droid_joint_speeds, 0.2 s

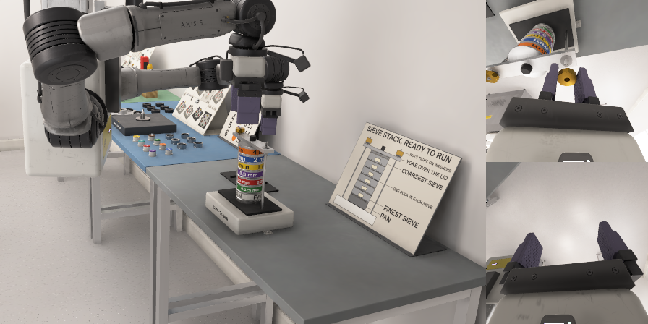R joints -1 122 17 101 125 -97 18, 386 -470 483, 0 0 -100, 0 -100 0, 94. L joints 92 27 -78 95 93 -102 66, 532 93 307, 0 0 -100, -4 -100 0, 29. Torso joints 352. Base. Camera 245 -1536 721, 13 95 -30, 99 -12 5

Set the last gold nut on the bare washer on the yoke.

[0.00, 0.00, 0.00, 0.01, 0.00, 0.00, 0.00, 0.00, -0.07, 0.03, -0.02, 0.07, -0.05, 0.05, 0.02, 0.78, 0.000, 0.000, 0.000, 0.00]
